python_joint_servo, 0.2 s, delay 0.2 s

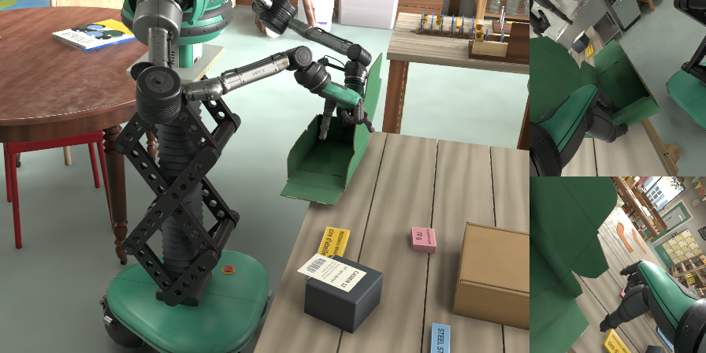R joints 20 59 -30 124 35 -62 28, 470 -223 994, 16 -7 -98, 94 32 13, 71, tips 15 -12 123, 15 106 124, 6 43 74, -10 40 66, -21 38 61. L joints 35 37 -50 86 83 -66 -66, 427 102 845, 0 -3 -100, 4 100 -3, 6, tips 15 -25 125, 18 -47 124, 6 -45 58, -10 -43 57, -22 -41 52. Torso joints 358. Base. Camera 608 -1784 1710, -18 86 -48, 97 23 3
right.servo_j([0.347, 1.036, -0.516, 2.159, 0.618, -1.074, 0.486])
right.gripper.move(0.071)
right.move_thumb(0.015, -0.012, 0.123)
right.move_index(0.015, 0.106, 0.124)
right.move_middle(0.006, 0.043, 0.074)
right.move_ring(-0.010, 0.040, 0.066)
right.move_little(-0.021, 0.038, 0.061)
left.servo_j([0.603, 0.649, -0.876, 1.506, 1.451, -1.155, -1.155])
left.gripper.move(0.006)
left.move_thumb(0.015, -0.025, 0.125)
left.move_index(0.018, -0.047, 0.124)
left.move_middle(0.006, -0.045, 0.058)
left.move_ring(-0.010, -0.043, 0.057)
left.move_little(-0.022, -0.041, 0.052)
torso.move(0.358)
base.move(0.000, 0.000, 0.000)

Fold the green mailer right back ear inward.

right.servo_j([0.207, 1.135, -0.589, 2.021, 0.655, -0.596, 0.179])
right.move_little(-0.021, 0.038, 0.060)
left.servo_j([0.598, 0.644, -0.878, 1.483, 1.454, -1.154, -1.172])
left.gripper.move(0.026)
left.move_thumb(0.015, -0.015, 0.125)
left.move_index(0.014, -0.075, 0.125)
left.move_middle(0.006, -0.045, 0.067)
left.move_ring(-0.010, -0.041, 0.061)
left.move_little(-0.022, -0.040, 0.056)
